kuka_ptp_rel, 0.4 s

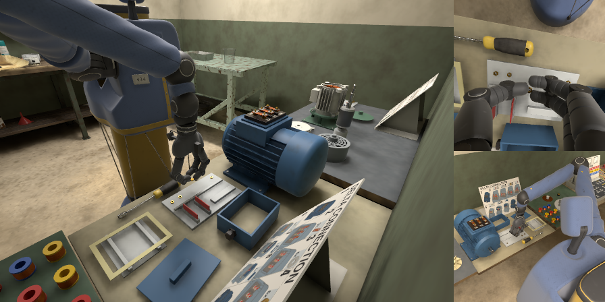R joints 121 28 -125 125 -60 12 79, 615 -110 62, 0 0 -100, -22 98 0, 0, tips 0 -13 159, 15 8 159, -15 12 161. Torso joints 506. Camera 1155 -418 534, -65 57 -51, 65 76 2

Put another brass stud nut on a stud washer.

PTP_REL {A1 7.66, A2 -0.79, A3 1.03, A4 -0.62, A5 -0.41, A6 8.53, A7 -35.03}
GRIP(0.0)
